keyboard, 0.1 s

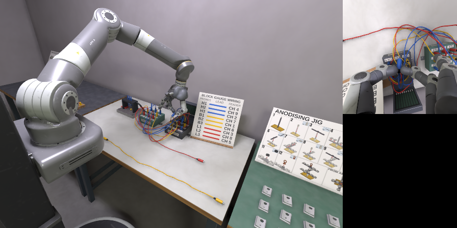R 40 499 915, -13 99 3, -68 -11 72, 5, tips 0 -17 159, 30 95 176, 0 11 161, -30 95 176. Camera 667, 2 49 87, 100 -4 0

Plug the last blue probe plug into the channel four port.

> d1 w13 i2 e5 l4 x5
